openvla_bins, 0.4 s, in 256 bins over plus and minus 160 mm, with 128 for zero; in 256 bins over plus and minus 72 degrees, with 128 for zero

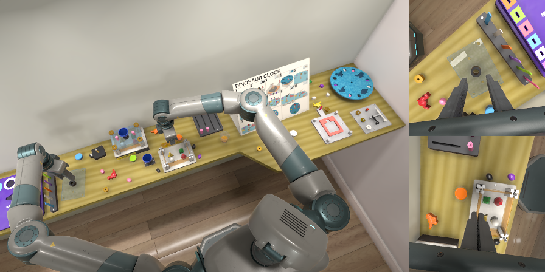R -151 25 1222, 3 47 88, 34 83 -45, 2. L -617 185 1174, 3 47 88, -98 -14 11, 42. Base. Camera 2041, -3 -47 -88

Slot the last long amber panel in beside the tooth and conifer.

128 131 132 128 128 128 1 128 128 128 128 128 128 84 128 128 128
